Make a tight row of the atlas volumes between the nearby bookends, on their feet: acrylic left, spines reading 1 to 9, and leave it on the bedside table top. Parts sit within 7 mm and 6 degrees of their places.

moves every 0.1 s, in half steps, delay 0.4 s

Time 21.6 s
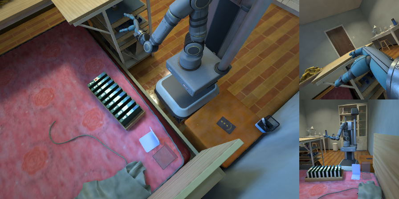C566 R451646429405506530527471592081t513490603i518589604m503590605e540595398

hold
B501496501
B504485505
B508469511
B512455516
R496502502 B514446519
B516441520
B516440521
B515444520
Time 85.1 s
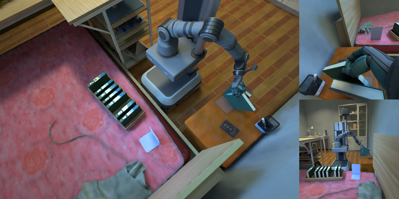C566 R620713348554556437418519447017t512524604i518553605m503554606e559629390

R470528543
R482518526501498498500
R490508513
hold
hold
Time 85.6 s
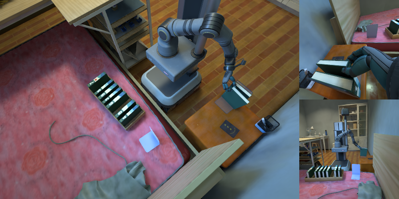C566 R612719360556556439419521445017t512524604i518553605m503555606e560628393

hold
hold
hold
R497498501500496500500t504520493i499489496m501491496
R493500500501492498500t501507498i500496499m500497499
R491500499501490498500t500499500i500501500m500501500
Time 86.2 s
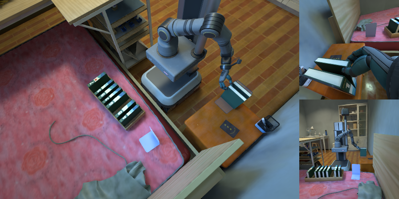C566 R610721362557556440420521444017t513524604i518553605m503555606e561628393

R489498498501486498500t500499500i500501500
R491494499500476496500t500499500i500502500m500502500
R490490501500464493500t500499500i500502500m500503500
R491488504499456490500t500497500i500503500m500504500
R490488505499454490500
R495490509500460493500i500501500
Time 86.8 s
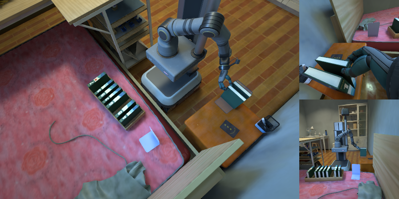C566 R609721362562555445425522438021t513522605i518555605m503556606e559626393

R502492513500470496500m500500499
R510494515499482497500t500501500m500499499
R513494517t500501500
R513486517i500501500
R506476517
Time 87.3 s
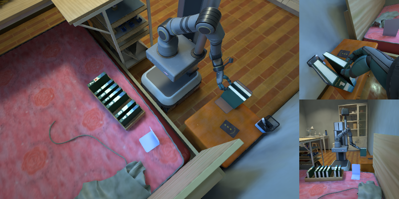C566 R609719364579551465448526419027t513519604i518558605m503560606e553620392

R491456511
R474444501500502500500
R452450476502510501500
R435468449502518504500
R420490424503528507500
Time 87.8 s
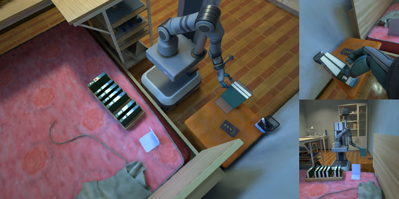C566 R611716368580550468451526417026t513520604i518558605m503559605e552618394

R410502409505532508500
R401510404505534508500
R394512404505534508500
R390512411503536507500
R384512417503536507500
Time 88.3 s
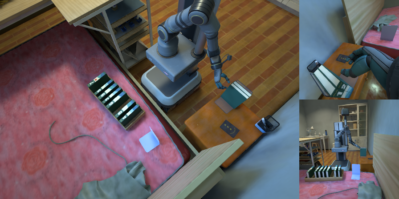C566 R597710357574553459440525425026t513520604i518559605m503559605e543610395

R380512424505536508500e474500485
R376514430505536508500
R374514438505534508500
R371514444504534509500
R368514451504534509500
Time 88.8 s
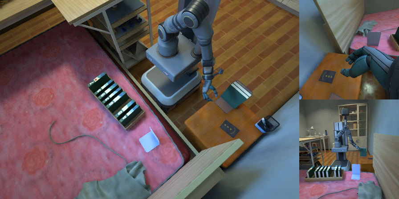C566 R574713338559558444421524443026t513520604i518559605m503559605e536610390

R364514458504536509500
R363514467503536507500
R362514473503534507500
R361514480503534507500
R358514487505534508500
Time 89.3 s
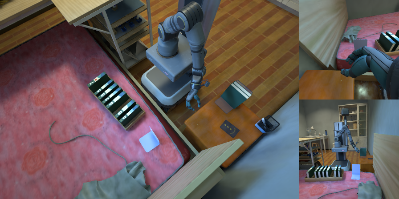C566 R547716325540563433409520465026t513520604i518559605m503559605e530610386

R358514496505536508500
R360516505505534508500
R360516512504534509500
R360516519504534509500e473514484
R361516526504534509500e473514484
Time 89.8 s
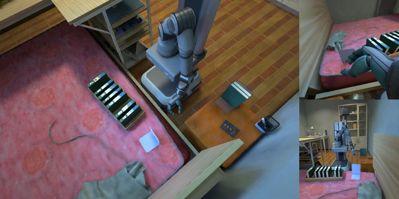C566 R517719321519567428402516489026t513520604i518559605m503559605e523612382

R364514533505534508500
R364516540505534508500
R366516545505536508500
R367516551505536508500
R369516555505534508500
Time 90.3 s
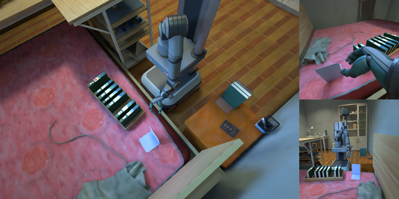C566 R487723325497569428401510514026t513520604i518559605m503559605e517615379

R372516558503534507500
R372518561502534508500
R374518562504534509500
R374518562505534508500
R375518565505534508500
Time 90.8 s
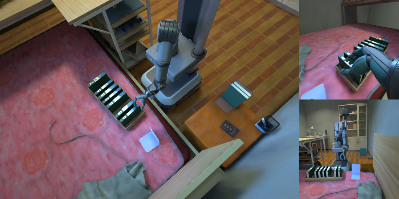C566 R459727335476571434408505538026t513520604i518559605m503559605e508619375

R374518567505534508500e454540487
R375518565505532508500
R375518565503530507500
R377518562503528507500
R383524556503526507500
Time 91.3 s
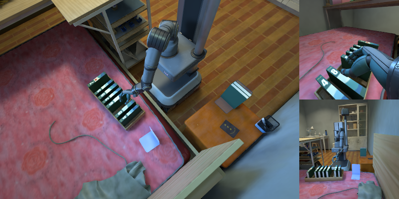C566 R432731348457571444420498559026t513520604i518559605m503559605e497626373

R400540531502520504500
R417554506502514504500
R443558487
R464548483
R482530487
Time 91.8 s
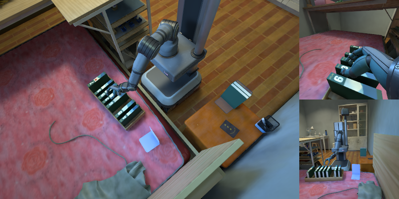C566 R406736360444570456433493574026t513520604i518559605m503559605e486637371

hold
hold
hold
hold
R494508494t500498500i500502500m500502500
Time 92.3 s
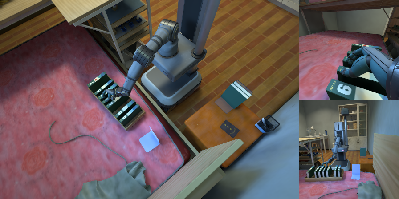C566 R398745358442570458435492576026t513520604i518559605m503559605e481648371

R486520489
R482532487t500498500
R484536488
R490536494
R495532497
hold
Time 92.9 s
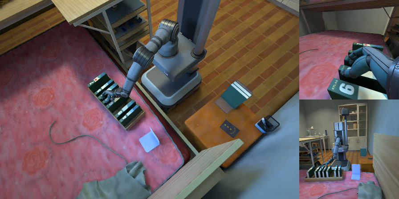C566 R396747357442570458435492576030t513518604i518560605m503561605e480651371

R500510500498500499500
hold
Rt500499500
hold
R500500500
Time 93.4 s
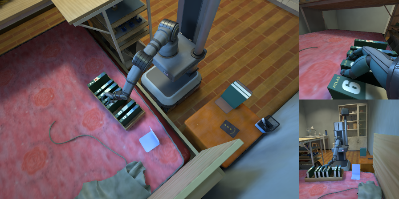C566 R395753356442570458435492576030t513518604i518561605m503561605e478657371

R500500500500502500500t500505500i500496500m500495500
R500500500498506499500
R500500500498510499500t500505500i500496500m500495500
R498500499497508498500t500504500i500496500m500499500
R498498499497506498500t500499500i500496500
R499498502497502498500t500501500i499500500m500498500
R499500502497498498500t501511497i500495498m500495498
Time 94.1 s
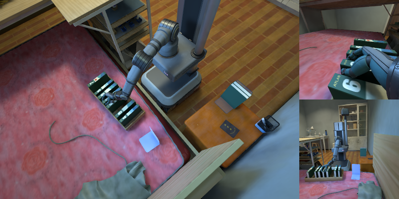C566 R395753356441570459438493578022t513522604i518557605m503557606e478657372

R499500502t502521493i499489496m500492497
R501496503497496498500t503527489i500485494m500490496
R504488505t503525490
R513468513495498501500t503525490i499485495m501490496
R524444522492498505500e528448489
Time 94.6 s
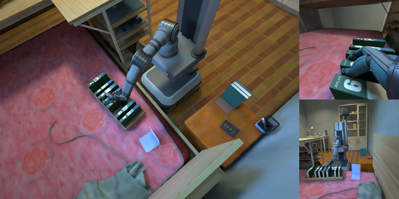C566 R395753356442570458439496579019t513524604i518555605m503556605e477657372

R532420528490498508500i499485495
R537404532491500511500
R534388529491500511500
R528372526492500509500
R525362524493500508500
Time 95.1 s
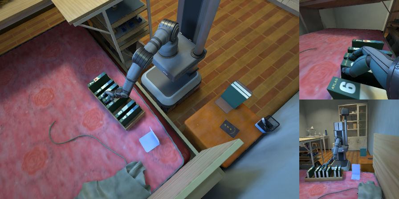C566 R398746358441567454437498578018t512525604i517554605m504556605e481649371

R524354522495502509500
R523354521496502507500
R521360520496500507500
R518380517495500504500
R513408513495500504500
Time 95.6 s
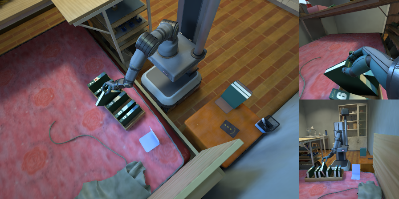C566 R405720364437560451437498578018t512525604i517554605m504556605e489626376

R508440507
hold
hold
hold
hold
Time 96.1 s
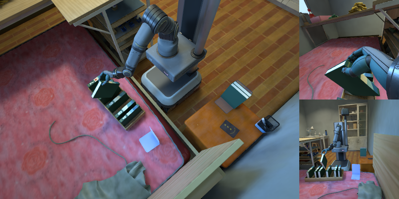C566 R408697367435556449437499578018t512525604i517554605m504555605e497609389

R511490493500498500500
R527482481500494500500
R553468462500486500500
R574458446501480498500t505525490
R592450432499474497500
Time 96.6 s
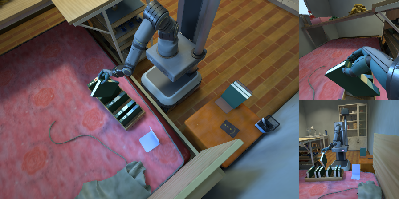C566 R409695367435556449437498578018t512525604i517554605m504555605e498608390

R602448426499472497500
R607452422499470497500
R610456421500470496500
R613462421500468496500
R614466422500468496500
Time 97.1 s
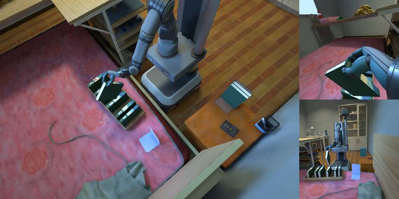C566 R424687356443557440427499568018t513525604i517554605m504555605e505601399

R617470425500468496500
R619474429500468496500
R623476434500468496500
R627480441499468497500
R630482447499468497500
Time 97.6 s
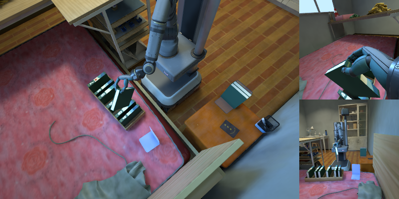C566 R448680339459558430414501551018t513525604i517554605m504555605e511597409

R633486454500466496500
R635490462499466495500
R636494467499466495500
R637496477499468495500
R639498483500468496500
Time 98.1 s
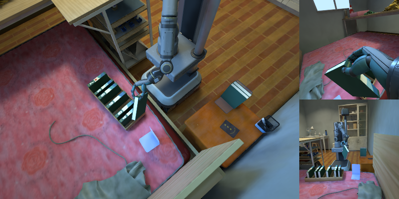C566 R476676326477559423405503530018t513525604i517554605m504555605e514596413

R639502490500466496500
R640506495500466496500
R640510500500468496500
R641514503500468496500
R640516504500470496500
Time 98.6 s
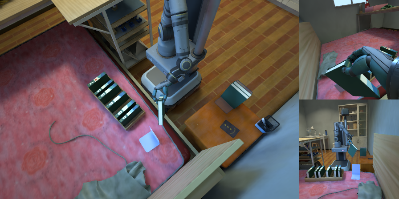C566 R506676321498559420400506507018t513525604i517554605m504555605e517596414

R640518507500470496500
R638520511500470496500e539510477
R639522513500470496500e544514477
R637524517500472496500
R636524518500474496500
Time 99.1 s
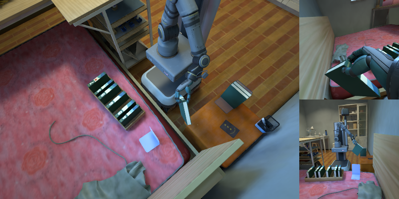C566 R536679321518559422402508484018t513525604i517554605m504555605e522597411

R635526520500476496500
R637528521500476496500
R636534523499476497500
R634536525499478497500
R632538525499480497500
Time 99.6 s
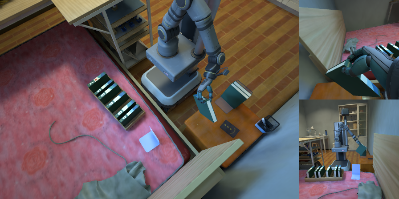C566 R566685325534559427407510466018t513525604i517554605m504555605e532601405

R631538523500482496500
R626544515500484496500
R621548505
R609550498501494498500
R594548491t506525490m499491497
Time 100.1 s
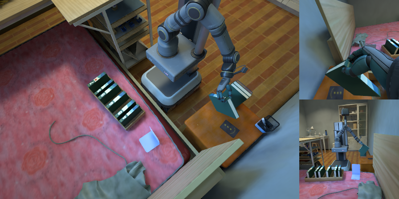C566 R595693330545558433413512452018t513525604i517554605m504555605e545610398

R569536490
R546524493498498499500
R523510497
R508502498
hold
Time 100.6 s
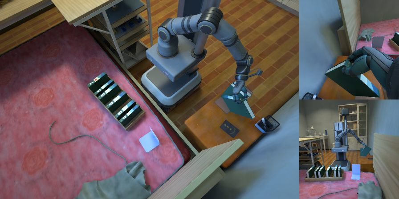C566 R618703330548559435415513448018t513525604i517554605m503555605e558625393

hold
hold
Rt503525489m501492497
hold
hold
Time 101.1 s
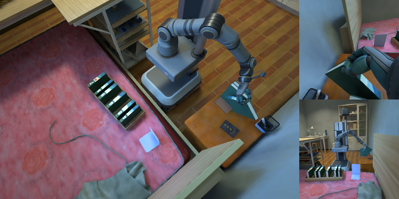C566 R621705329549558435416512447017t514525604i517554605m502555605e560628392

R497494501
hold
hold
hold
R500500507501500498500
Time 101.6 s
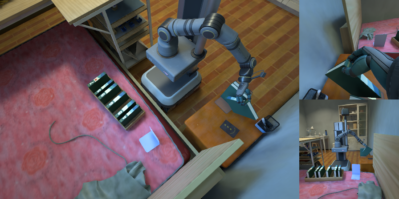C566 R621705329549558435416512447017t513525604i517554605m503555605e560628392

R502506515502500497500
R504512524503500495500
R507516527503500495500
R507516527503500495500
R506518525e505512496
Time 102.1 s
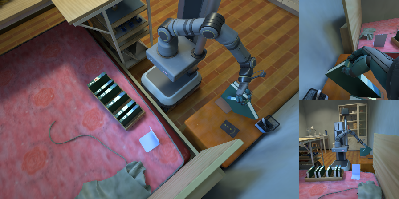C566 R621705330549558435416513448017t513525604i517554605m503555605e560628393

R503516518502500497500
R500516512
R497514510
R492512514
R476510528501498498500
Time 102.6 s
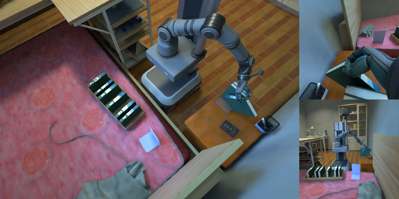C566 R623710335551558436416516448018t511525604i517554605m503556605e562630393

R463506543502498497500
R455510555t506524490m500489496e484472504
R453514558e486478501
R455518559504498498500e488486497
R457522560e491488499
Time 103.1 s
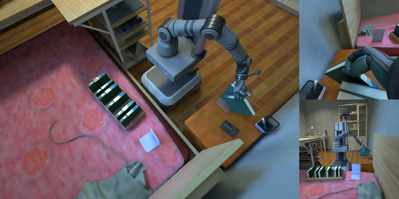C566 R620712339552557436417517447018t512525604i518554605m503556606e561629393

R460526560504496498500e494494499
R461530558e498500499
R465530551501496498500
R470528543501496498500
R482518526
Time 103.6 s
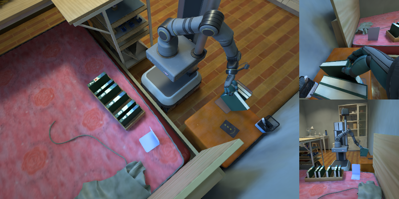C566 R611716351554557438418519446018t513525604i518554605m503556606e559625394

R490510513503498499500
hold
hold
R499500502
hold
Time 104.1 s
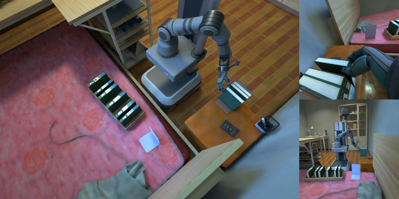C566 R606721359556557439419520444018t513525604i518554605m503556606e559626394

hold
R497500501501496498500t502513496i500492498m500495498
R493500500501494498500t501500500i500499500m500499500
R491500499502492497500t500499500i500501500m500501500
R489498498502488497500t500499500i500502500m500502500
R489494498501478494500t500499500i500502500m500503500
R490490501500466493500t500498500i500503500m500503500
